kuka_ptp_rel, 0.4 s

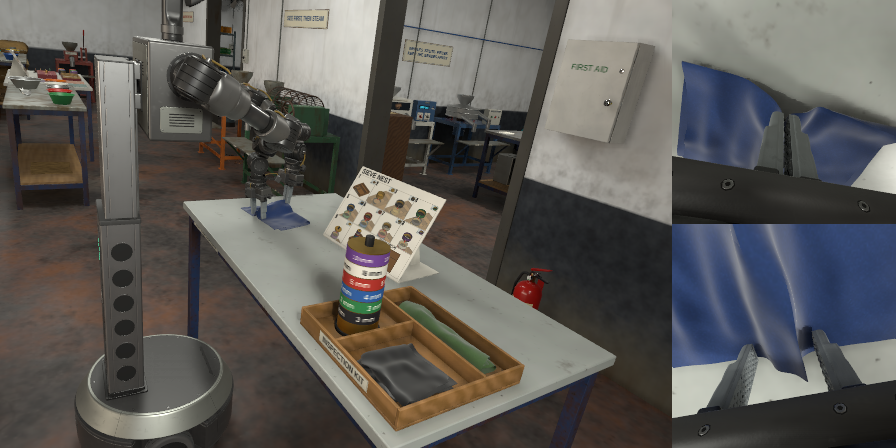R joints 64 -18 -107 67 -70 -25 157, 401 114 21, 9 3 -100, 29 -96 0, 55. L joints 73 16 -102 69 -71 -4 -17, 535 154 58, -10 -4 -99, 33 -94 0, 4. Torso joints 858. Base. Camera -227 -1581 654, 47 81 -34, 88 -46 12

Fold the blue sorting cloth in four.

R: PTP_REL {A1 -0.49, A2 -0.08, A3 -0.29, A4 -0.57, A5 0.51, A6 -0.18, A7 -0.47}
R: GRIP(48.7)
L: GRIP(0.0)
